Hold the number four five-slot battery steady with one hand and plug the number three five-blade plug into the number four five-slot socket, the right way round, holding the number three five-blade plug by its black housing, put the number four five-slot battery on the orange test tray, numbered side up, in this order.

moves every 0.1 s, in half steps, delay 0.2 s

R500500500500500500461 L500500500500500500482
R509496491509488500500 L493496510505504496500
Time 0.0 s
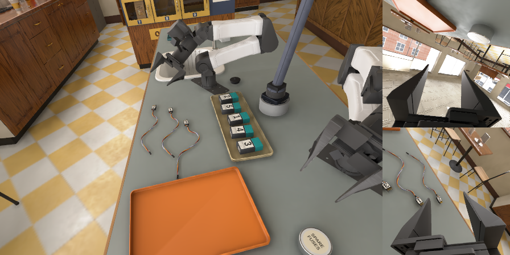C541 R459599434433554450427440533075 L549598311419532451558535426075

R523488478525466502500 L484492523511510491500
R532484470541448503500 L474484538518516485500
R536482468552438507500 L466480546521518484500
R535486471557434509500 L463464554519522483500
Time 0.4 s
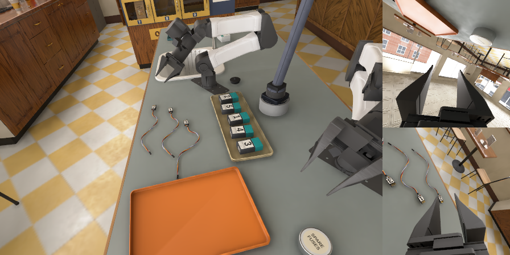C541 R461598432439559448424438519036 L547599314418537456556536426057

R532488474557432509500 L464452556514526483500
R529490476554430508500 L465470558512526479500
R527492477551428510500 L469496562514524472500
R523494478549426511500 L472504563513522470500
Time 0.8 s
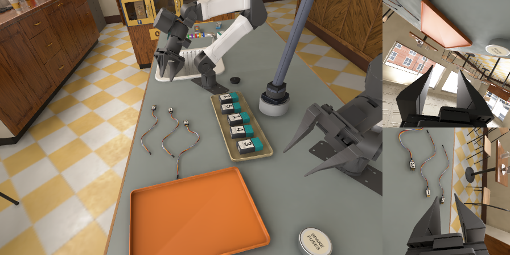C541 R468596426459575448431437464036 L540594324417550475548540422057

R520498482546426510500 L474500563508522470500
R519500485544426509500 L474498563503522472500
R518502485544424509500 L474502564499522474500
R515504484541422508500 L478508567497522475500
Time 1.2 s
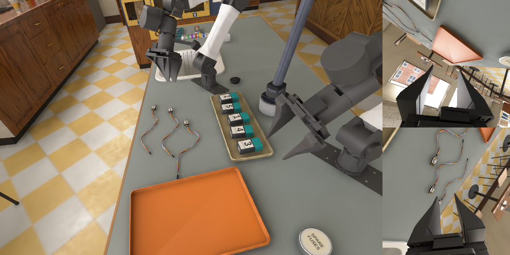C541 R473596422477588458463452420036 L535595337426567492542537417057

R512508483539420509500 L482514567495522474500
R511510482536420506500 L485518568492520477500
R511512480536418506500 L489518571489520481500
R508514479535418504500 L494520573487520482500
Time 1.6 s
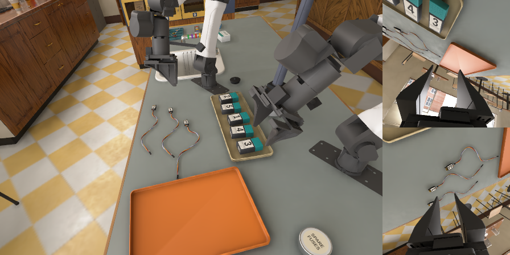C541 R476597420491596473510474404036 L532598349437578501534528410057

R506516480535418504500 L498522573487520482500
R504518476534418502500 L500524572487520486500
R505522473533418500500 L498524569487520491500
R508528470532418498500 L499524564486518493500
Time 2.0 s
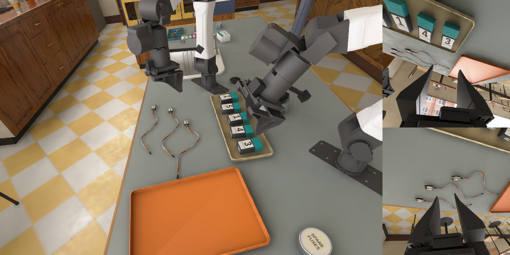C541 R478600416498600492559495419036 L531602363447585503524518405057

R507534466533416496500 L497524561487516495500
R507540462533416496500 L497524556488514497500
R507542462532418494500 L498522549489512496500
R508540464531422495500 L496520544492512497500
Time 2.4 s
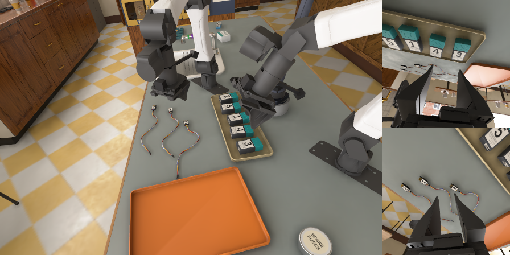C541 R479605411499599512592506460036 L532608374452588501513508401057

R509536467529430496500 L495516537493510499500
R507528473523442496500 L496512530496508500500
R506522480518456496500 L496508524496504500500
R502514486513472499500 L495504518498502501500
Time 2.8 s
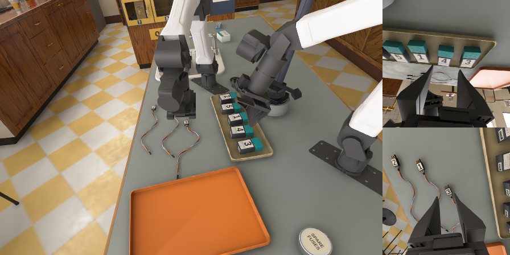C541 R481612404492596528599506508036 L533612381456590499505502400057

hold
L493496508
hold
hold
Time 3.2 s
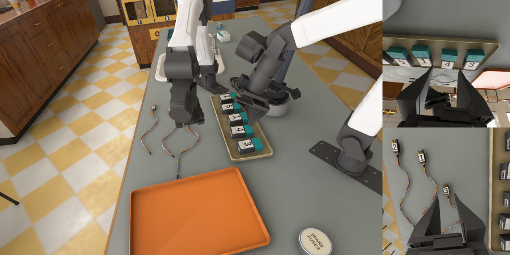C541 R481614402489594532597504523036 L533613383457590499503500400057

R496512500512496503500 L496510500503496512500
R496526502522496505500 L498526496505492520500
R496540502529496506500 L503540492505490524500
R499544503529496506500 L502546490504490523500
R500546504522496505500 L500548491500492515500
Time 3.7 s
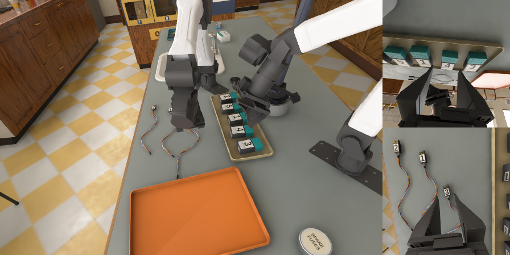C541 R481617402487591539597503525036 L533616382451587499505502400057

R501544506514498502500 L500544491497496508500
R500532504 L499530494
hold
hold
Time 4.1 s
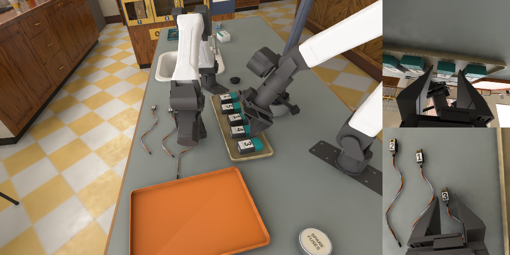C541 R481624403485586549596502527036 L533624381444583498509503400057

hold
R500516504503500503464 L503508497497500499460
L503508497497500499460
L501508497497498499460
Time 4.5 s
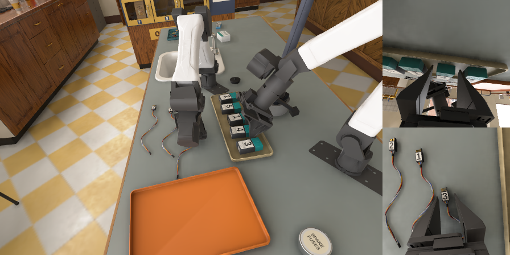C541 R481624403485586549596502527036 L533625381443582498509504400057

L501506497497498499490
L503506497497500499490
L503506497497500499490
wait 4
R501482502486510498500 L493476503502500504500
R503452501472524495500 L486446508505500506500
R503436497463548497500 L480424509
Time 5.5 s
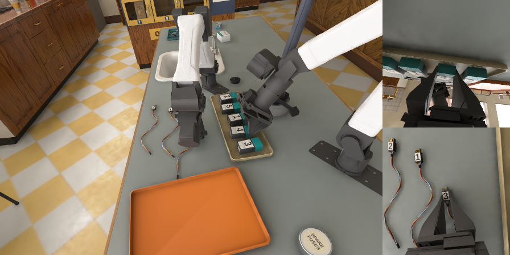C541 R481624403485585550597502526015 L533625381443582498509504400038

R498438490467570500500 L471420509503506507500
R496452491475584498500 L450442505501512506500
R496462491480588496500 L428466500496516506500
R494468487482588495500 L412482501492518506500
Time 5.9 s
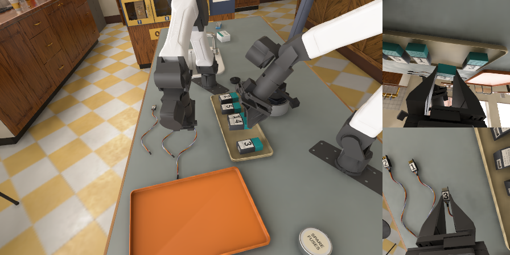C541 R482616403501593536600501493015 L531615381443582499507504400038

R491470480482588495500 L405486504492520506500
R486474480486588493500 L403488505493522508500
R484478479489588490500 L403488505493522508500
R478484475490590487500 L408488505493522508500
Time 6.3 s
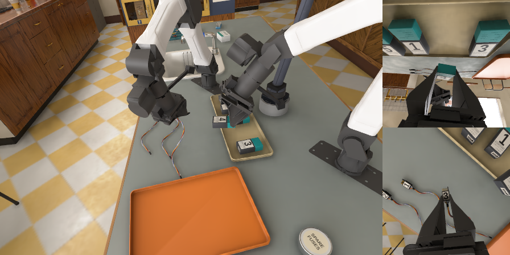C541 R481612401522595522580495441015 L517613381443582501495498400038

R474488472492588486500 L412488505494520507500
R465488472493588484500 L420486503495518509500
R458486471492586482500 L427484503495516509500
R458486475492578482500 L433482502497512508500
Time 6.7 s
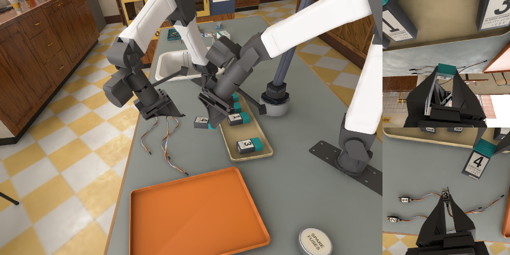C541 R477611397536593501535487407015 L504613381442582504482492402038

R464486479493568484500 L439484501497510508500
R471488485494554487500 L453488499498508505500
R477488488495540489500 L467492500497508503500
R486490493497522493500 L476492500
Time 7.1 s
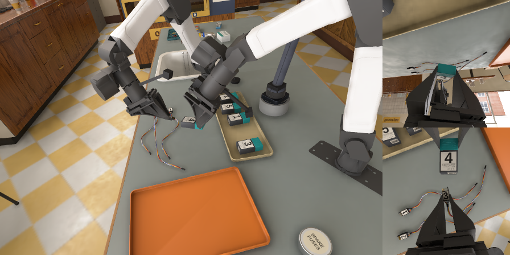C541 R469610392541589479487483402015 L494612380441581505475488404038

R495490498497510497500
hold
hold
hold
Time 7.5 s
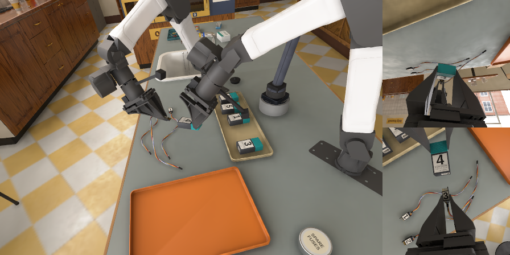C541 R467609392542587474474484405015 L492612380441581505473487405038

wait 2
R504502494497504493500
R511512491495506485500
R516514486495506480500
R518514485495506480500
R523508483495504485500
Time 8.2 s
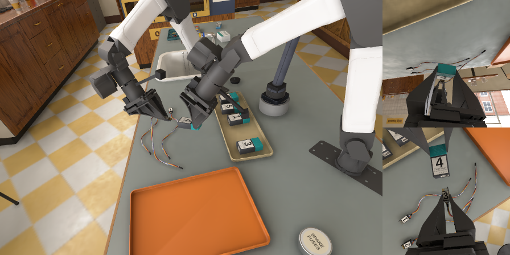C541 R468609390545585471472483406015 L492612380441581505473487405038

R530500484494502492500
R525498487
R516496493
hold
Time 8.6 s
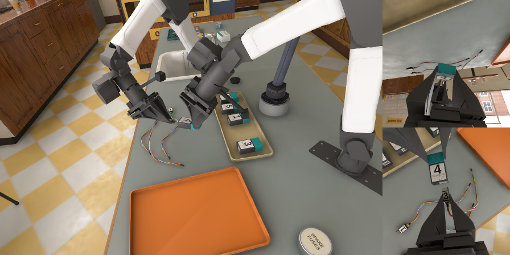C541 R472610388550580468469482407015 L492612380441581505473487405038

hold
hold
hold
hold
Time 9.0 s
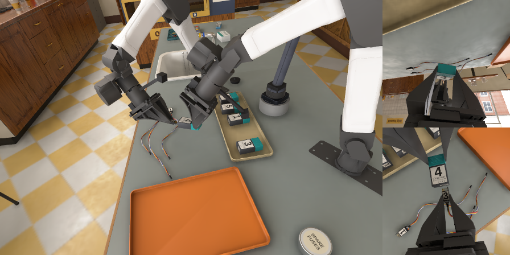C541 R473611388551580469469483406015 L492612380441581505473487405038

hold
R507492497496496502500 L488490503
R509494496496494502500 L490486502502500505500
R511494495496494502500
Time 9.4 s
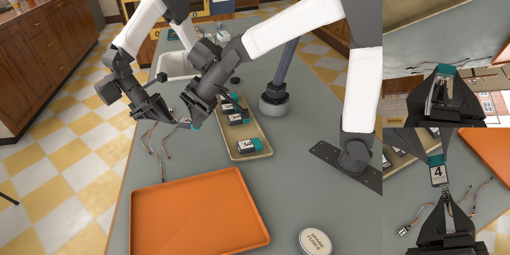C541 R473611388551580469469483406015 L492612380441581505473487405038

R512494492 L488486503
R513492494497496499500 L486486504
R515488495498496496500 L483486506503500507500
R516486497 L483486506
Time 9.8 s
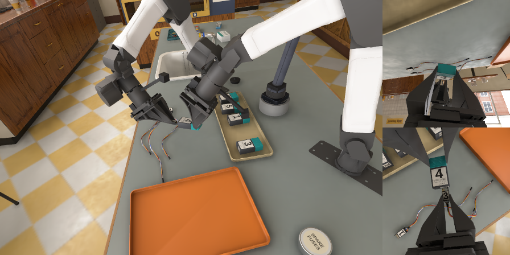C541 R474611387551580469472482406015 L493612380442581505473487405038

R520484495498496495500 L483488506
R522482494497496493500 L485490507503500507500
R524480495 L486494504502500505500
R526478495496496491500 L486494504
R526476495 L485496507
R526474495495498489500
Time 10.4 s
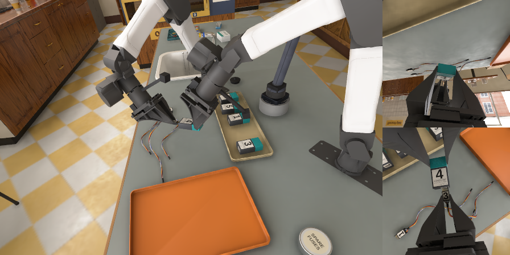C541 R475611387552580470473482405015 L493613379443582505473486405038

R529472496 L481494506
R532470494496496486500 L476490509505500511500
R535470495 L468486512506500513500
L466484513507500515500
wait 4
R540474495499498483500 L447462524512502525500
R546476494500498480500 L427440533517502536500
R553472496500496476500 L414424537520502544500
R564466495500496471500 L401410543522504554500
R571462492501496464500 L390394548526504561500
R579458490501494460500 L378378551530504570500
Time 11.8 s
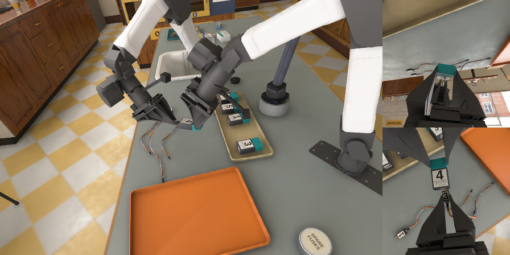C541 R476610387553580470473482405015 L493612380442581506473487405038

R586454491501494453500 L369364560533504577500
R594448490499494450500 L359348567536506585500
R601442489500494447500 L348330572537506591500
R609436488502494442500 L335308577542506597500
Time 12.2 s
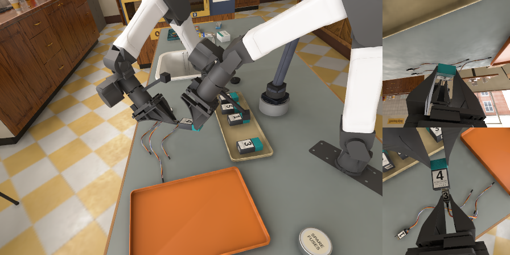C541 R476610387554579471473483405015 L493613380441580507473487405038

R623428490504494437500 L321284584546504606500
R639422491505494434500 L308262594550506614500
R643420494505492438500 L302262595551504611500
R640424498506492447500 L304274592547504604500
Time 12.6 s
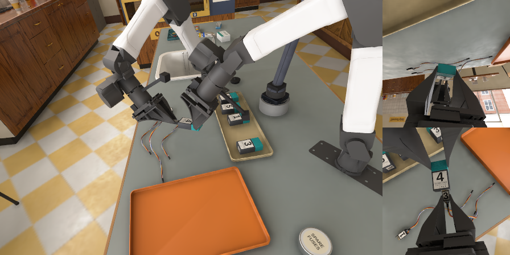C541 R477609387555578471473484405015 L492612381439579507472488405038

R626432497503490454500 L320302582542502591500
R608444497500490461500 L340338573536504583500
R591456496499488463500 L365370560531504572500
R574466495497490469500 L390400548526504561500
